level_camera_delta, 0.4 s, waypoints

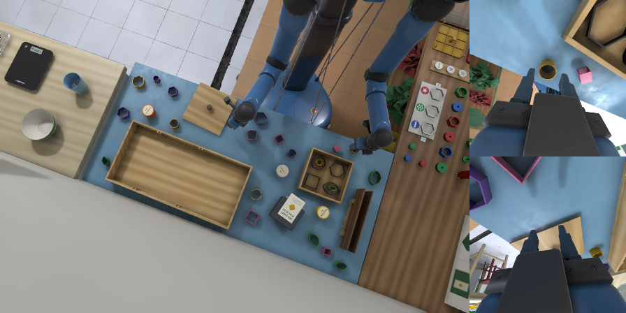R -5 1300 364, -24 97 9, -61 -8 -79, 41. L 591 1317 239, 0 100 0, -100 0 4, 49. Base. Camera 1371, 0 99 15, 100 0 0

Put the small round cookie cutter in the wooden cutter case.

R388504569489550487500 L500500500 B500500500
